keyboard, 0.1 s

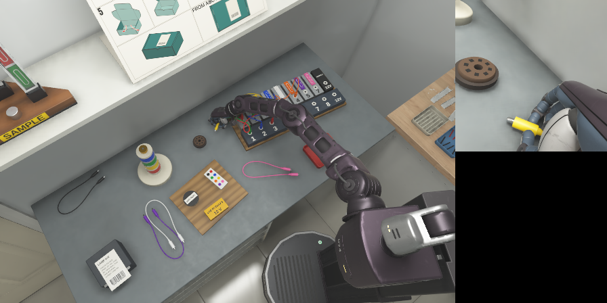R -67 1257 704, -11 97 -24, -90 0 43, 1, tips 15 28 90, 16 48 91, 6 36 55, -8 33 50, -18 33 45. Base. Camera 1261, -2 91 42, 100 2 0

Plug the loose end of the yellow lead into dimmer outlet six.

> r2 x1
